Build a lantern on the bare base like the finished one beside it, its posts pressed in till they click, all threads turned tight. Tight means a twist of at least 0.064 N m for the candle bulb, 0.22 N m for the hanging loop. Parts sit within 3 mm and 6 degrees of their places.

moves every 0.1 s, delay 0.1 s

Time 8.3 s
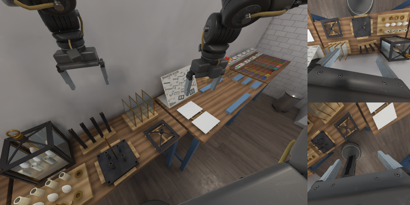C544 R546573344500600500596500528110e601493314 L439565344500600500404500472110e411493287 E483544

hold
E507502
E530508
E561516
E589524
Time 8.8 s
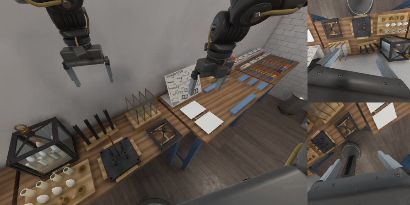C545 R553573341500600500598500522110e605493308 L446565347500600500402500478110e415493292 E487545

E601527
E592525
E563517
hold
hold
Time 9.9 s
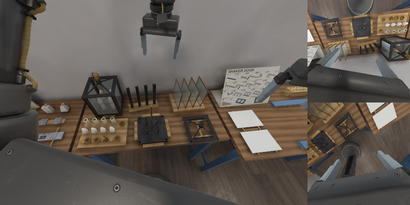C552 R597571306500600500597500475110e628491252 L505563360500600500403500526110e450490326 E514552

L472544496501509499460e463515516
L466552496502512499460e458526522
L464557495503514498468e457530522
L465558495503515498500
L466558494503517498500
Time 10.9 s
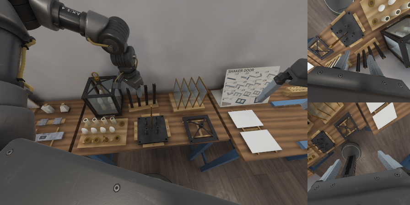C552 R597571306500600500597500475110e628491252 L473616355508599508427500569054e414517341 E514552

L466557494503519496500e454559498
L466557494503519496500e454559491
L466557494503518496500e456555485
L467558493502517497500
L470556494502514497500
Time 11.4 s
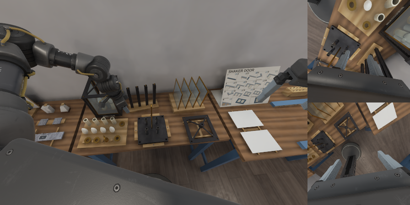C552 R597571306500600500597500475110e628491252 L454649352518598508458500591054e388551336 E514552

L473553494501512497500e476540482
L478548495501510498500e483535485
L485541497501507499500
L492533498501504499500
R501500500 L498525499
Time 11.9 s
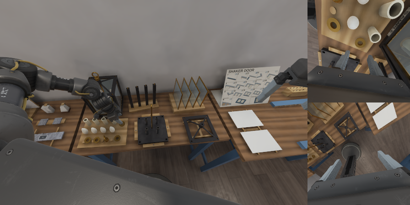C552 R597571306500600500597500475110e629491252 L443674349523597506475500597054e382567331 E514552

L501514500
hold
hold
hold
hold
L499514500
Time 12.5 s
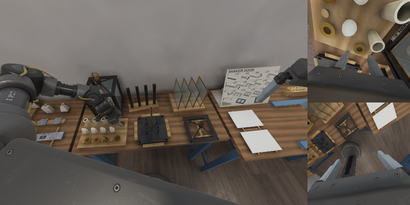C552 R597571306500600500597500475110e628491252 L442680349524597506475500597054e382570331 E514552

L499526500
L499524499
L500512500
hold
hold
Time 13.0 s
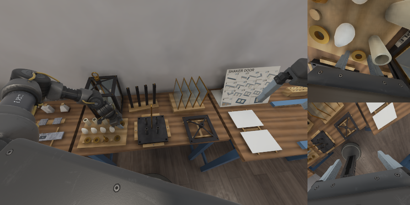C552 R597571306500600500597500475110e628491252 L442688349524597506475500597054e385576331 E514552

L500500499500500500483
hold
L500500500
hold
hold
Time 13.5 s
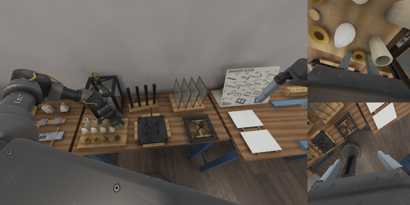C552 R597571306500600500597500475110e628491252 L442688349524597506475500597041e384576331 E514552

hold
L500491500
L502481500
L514470500500503500500e503481507
L529464500500505500500e515478515
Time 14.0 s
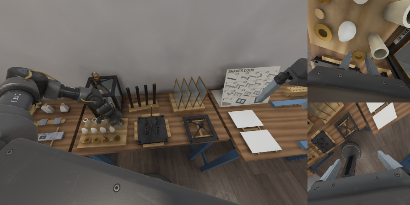C552 R597571306500600500597500475110e628491252 L444681349524597506477500597041e384571331 E514552

L543464501500508500500
L551468501499509501500
L553473500499510501500
L554475501500510500500
L550480500500509499500e542490518
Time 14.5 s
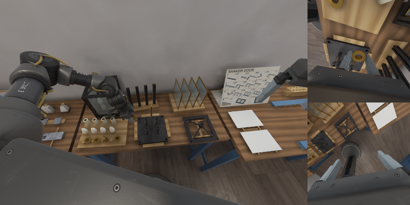C552 R597571306500600500597500475110e628491252 L466666349524597502491500600041e397564340 E514552

L545486500500507500500e540492515
L535496500500505500500e534500510
L527505500500503500500e525506506
L514512500500502499500e516507503
L505513500e508507501
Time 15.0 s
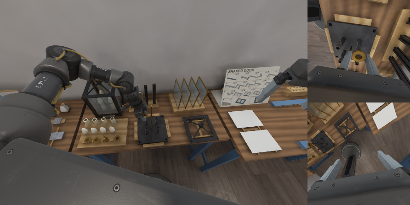C552 R597571306500600500597500475110e628491252 L486664349524597499501500600041e416563347 E514552

L499509500e501508499
L498505499
L499502500
hold
hold
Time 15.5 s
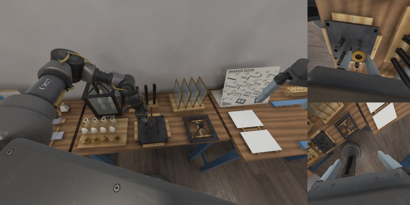C552 R597571306500600500597500475110e628491252 L486667349525597499502500600041e418566347 E514552

hold
hold
L499501500
L500502500500500501500
L500504500
L500505500
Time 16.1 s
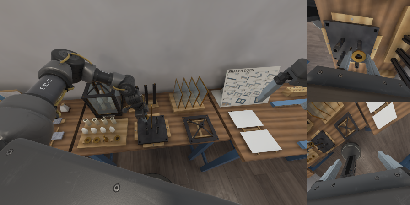C552 R597571306500600500597500475110e628491252 L486668350524597499502500600041e419566347 E514552

L500504499
hold
L500500500
hold
hold
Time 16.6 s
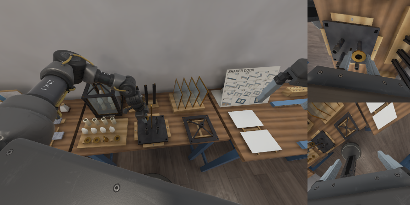C552 R597571306500600500597500475110e628491252 L486669349524597499502500600041e419567347 E514552

L500510500
L500522500
L499528500
L500527500
L500527499
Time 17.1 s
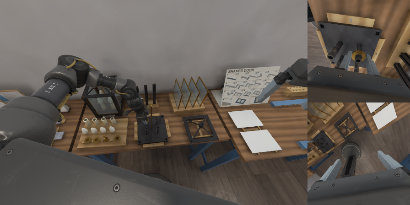C552 R597571306500600500597500475110e628491252 L486678350524597499502501600041e420575346 E514552

L500525499e506516497
L499517500e504510498
L500509500e503505499
L500504500
L500502499500500500514
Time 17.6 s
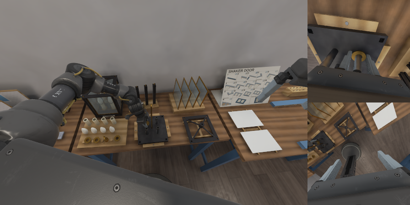C552 R597571306500600500597500475110e628491252 L486687349524597499502500600041e422579345 E514552

hold
L500500500
hold
hold
hold
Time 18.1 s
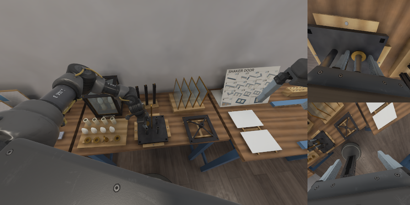C552 R597571306500600500597500475110e628491252 L486688349524597499502500600055e422580345 E514552

L500490500
L497480498
L484472491500502500500
L468470481500505500500
L454475475500507499500e453476492
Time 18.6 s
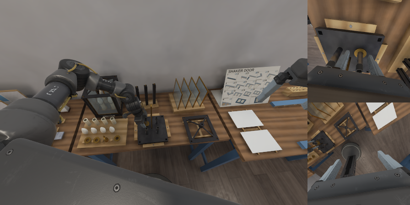C552 R597571306500600500597500475110e628491252 L479677346524597499505500600055e413573345 E514552

L448483471500509499500e449482486
L445488469500509500500
L446491469500510500500e444495473
L449494470499509500500e446498469
L453499472499508500500e453500468
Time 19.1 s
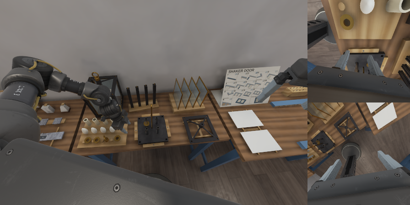C552 R597571306500600500597500475110e628491252 L452671330524597495521500598055e385567333 E514552

L460506477500506501500
L469514482500504501500
L484519491
L494521497
L500514501
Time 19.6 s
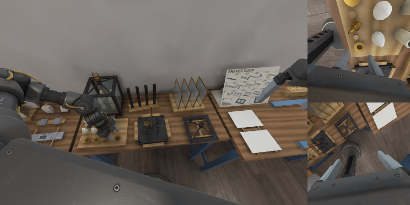C552 R597571306500600500597500475110e629491252 L439678323523597494527500596055e375571325 E514552

L501505501
hold
hold
hold
L500515500
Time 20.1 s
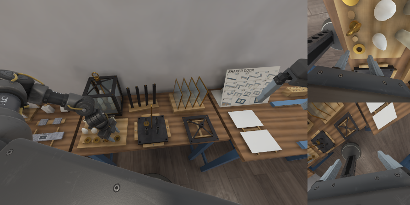C552 R597571306500600500597500475110e628491252 L439680323523597494527500596055e375572325 E514552

L500527500
L500524499
L500512500
hold
hold
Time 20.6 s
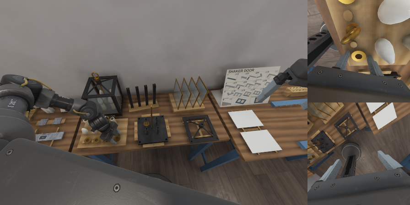C552 R597571306500600500597500475110e628491252 L439688323523597493527500596055e378577325 E514552

hold
L500500500500500500483
hold
hold
hold
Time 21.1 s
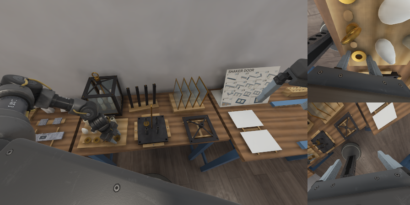C552 R597571306500600500597500475110e628491252 L439688323523597493527500596042e378577325 E514552

hold
hold
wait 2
L500491500
L502481500
L517470503500499500500
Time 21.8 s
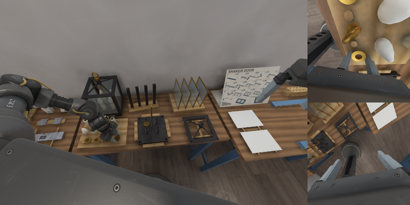C552 R597571306500600500597500475110e628491252 L439686323523597493527500596041e377577325 E514552

L533464506500498500500
L547464509500497500500
L556468511500495500500
L559473511500495500500e553488534
L559476511500495500500e557489531
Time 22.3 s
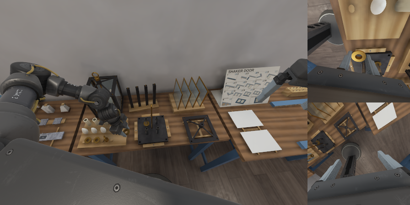C552 R597571306500600500597500475110e628491252 L463668327524597495520500598041e393569338 E514552

L556480510500496500500e555492525
L551486508500496500500e549495519
L540496506e540498513
L530505505500498500500
L516511503
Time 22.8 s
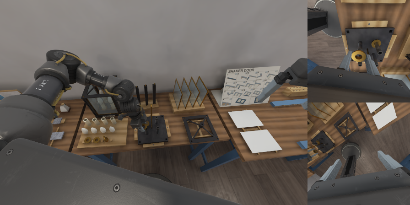C552 R597571306500600500597500475110e628491252 L485662331523597497515500599041e414566346 E514552

L505513501
L499510500
L498506500
hold
L500500500
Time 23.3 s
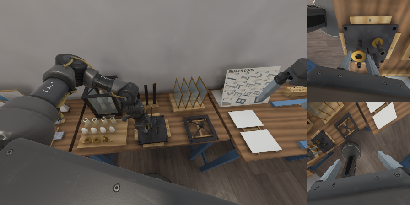C552 R597571306500600500597500475110e628491252 L488667332523597497514500599041e419570346 E514552

hold
hold
hold
L500501500
L500503500
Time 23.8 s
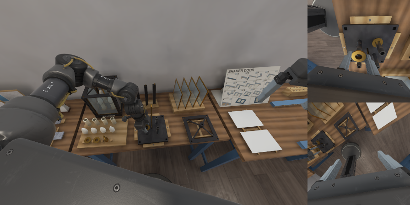C552 R597571306500600500597500475110e628491252 L488667332523597497514500599041e419570346 E514552

L500505499
L500506499
hold
L500501500
hold
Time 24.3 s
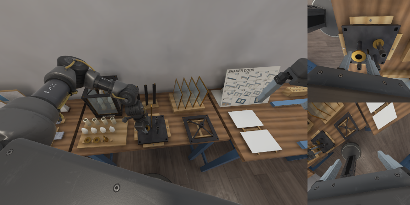C552 R597571306500600500597500475110e628491252 L488669331523597497514500599041e419572346 E514552

hold
L500510500
L500521500
L500527500
L500527500
L499527500e504517495
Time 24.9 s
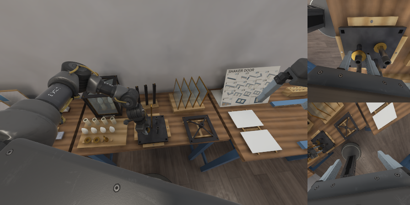C552 R597571306500600500597500475110e628491252 L488679332523597497514500599041e420579344 E514552

L500526499e504515496
L500518500
L500510499
L500503501
L500502500500500500514
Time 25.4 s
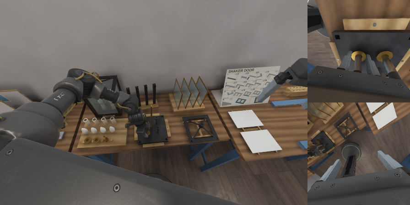C552 R597571306500600500597500475110e628491252 L488688332523597497514500599041e421584343 E514552

hold
hold
hold
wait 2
L500490499
L496480500
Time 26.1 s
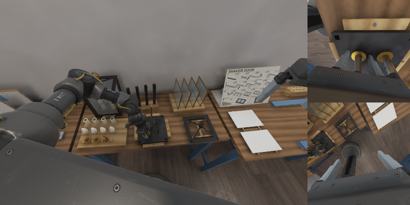C552 R597571306500600500597500475110e628491252 L488688331523597497514500599055e421584343 E514552

L480473503500501500500
L460473503500502500500
L445478499500502500500e445476490
L437485493499503500500e439480482
L435488490499503499500e438482475
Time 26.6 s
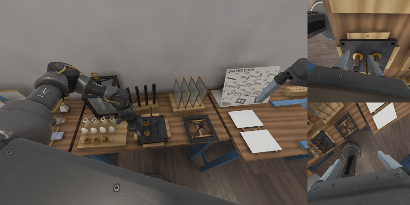C552 R597571306500600500597500475110e628491252 L470675332523597496517500599055e399573340 E514552

L435489488500503500500
L436489488500503500500
L437490488500504500500
L436491488500504500500
L435493487500503500500
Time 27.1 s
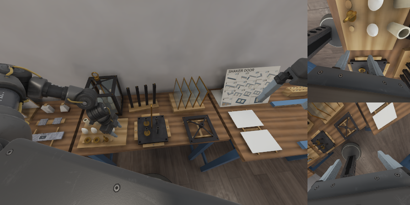C552 R597571306500600500597500475110e628491252 L437669326524597495523500597055e368564319 E514552

L437498487499502500500
L442503488499502500500
L454513491500502501500
L469521494
L484525498
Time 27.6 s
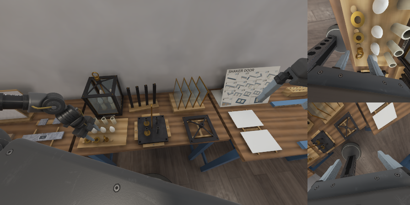C552 R597571306500600500597500475110e629491252 L408672321524597494527500596055e354562301 E514552

L495523500500500500500
L500514500
hold
L500500500
hold
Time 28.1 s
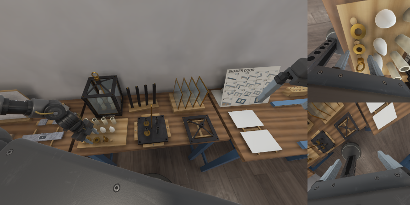C552 R597571306500600500597500475110e628491252 L405679320523597493527500596055e355564302 E514552

hold
L500514500
L499527500e508517508
L499525500e507516506
L500513500
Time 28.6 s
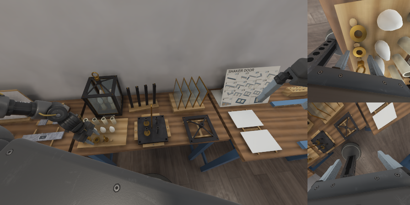C552 R597571306500600500597500475110e628491252 L405686320523597493527500596055e357569305 E514552

hold
hold
hold
L500500500500500500483
hold
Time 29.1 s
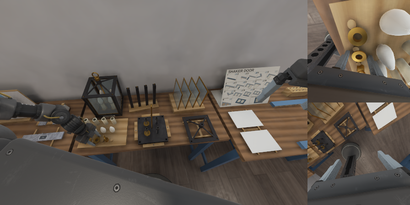C552 R597571306500600500597500475110e628491252 L405688320523597493527500596055e358570305 E514552

hold
hold
hold
hold
L500491500
L501480501
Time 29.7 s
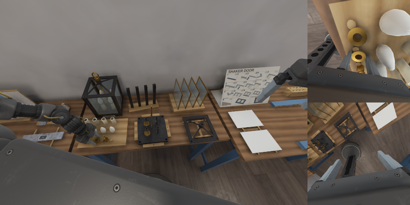C552 R597571306500600500597500475110e628491252 L405688320523597493527500596040e358570305 E514552

L509464504
L520453507
L536456515
L549467521
L558481525e532503545
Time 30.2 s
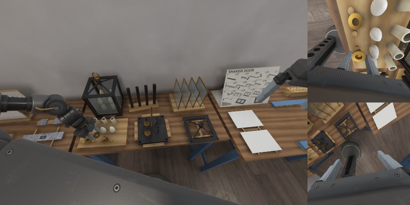C552 R597571306500600500597500475110e629491253 L416669325524597494527499596040e359564308 E514552

L562490527500501500500e541504551
L562496527500504500500
L561499526500508500500
L562500524500515500500
L563500523500522500500
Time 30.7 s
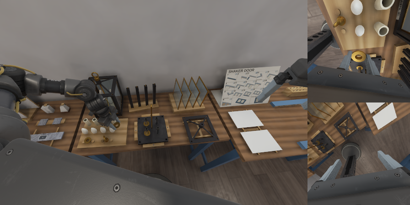C552 R597571306500600500597500475110e628491252 L447665338522597492535500594040e384567332 E514552

L563499522500528500500e570500538
L563498521500530500500e574495533
L562496518500531500500e576492526
L562494515501530500500
L559492510501527500500
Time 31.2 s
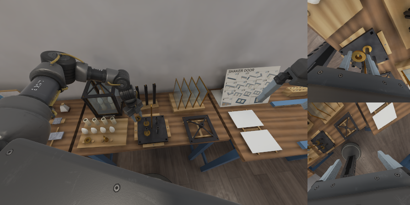C552 R597571306500600500597500475110e628491252 L477665347516597482573501569040e414566346 E514552

L552493505500522500500
L544497503500516499500
L533504503501510499500
L518510501501505500500
L505512500
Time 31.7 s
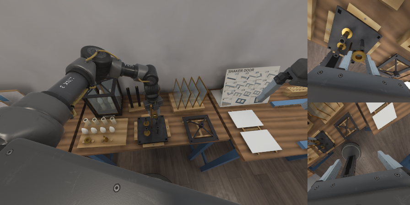C552 R597571306500600500597500475110e628491252 L503664351509597478593500537040e447565348 E514552

L499510500500500500500
L498506500
hold
hold
hold
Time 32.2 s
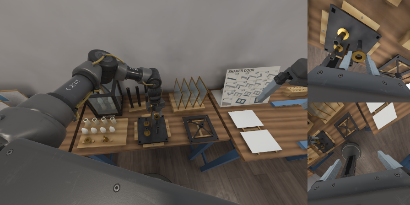C552 R597571306500600500597500475110e628491252 L504667351509597478593500537040e449567348 E514552

L500501500
L500503500
L500505500
L500505500
L500503500
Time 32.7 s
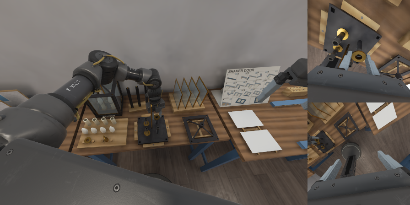C552 R597571306500600500597500475110e628491252 L504669351509597478593500537040e449569348 E514552

L500501500
hold
hold
L500511500
L500522500
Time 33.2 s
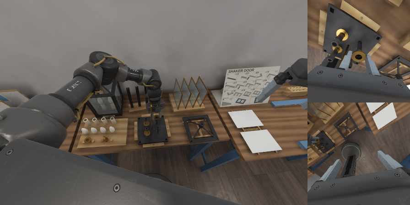C552 R597571306500600500597500475110e628491252 L504671351509597478593500537040e450570347 E514552

L500527499
L500526500
L499527500
L499525500
L500518500
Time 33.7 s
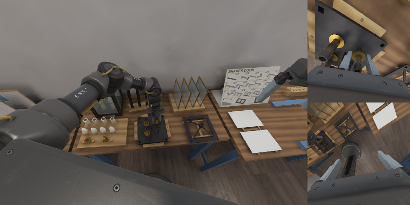C552 R597571306500600500597500475110e628491252 L504685351509597477593500537040e454580344 E514552

L500510500
L500504500
L500502500500500500514
hold
hold
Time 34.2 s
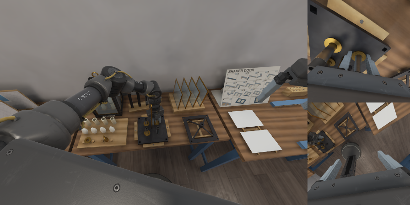C552 R597571306500600500597500475110e628491252 L504688351509597477593500537052e455582343 E514552

L500500500
hold
hold
L500490500
L499478500e492481507
L498461505500498500500
